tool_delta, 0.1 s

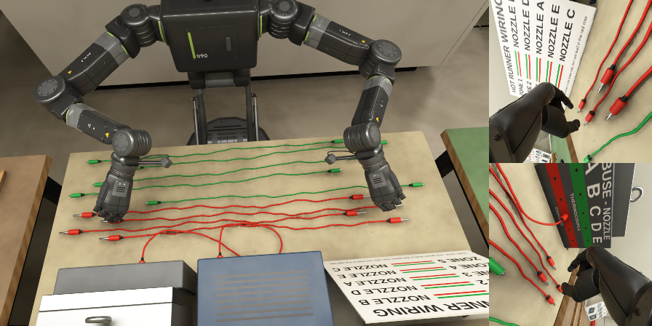R -383 790 278, -61 79 -8, 13 -1 -99, 14, tips 15 27 124, 15 67 125, 6 43 74, -10 41 66, -22 39 60. L 394 819 316, 62 79 -2, 3 1 100, 14, tips 15 -26 125, 15 -68 126, 6 -43 74, -10 -40 66, -22 -39 60. Base. Camera 887, -2 88 47, 100 2 0

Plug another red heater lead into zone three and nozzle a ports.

R503497507505500506501t500500500i500500500m500500500r500500500l500500499 L497504514495500494500t500500500i500500500m500500500r500500500l500500500 B500500500
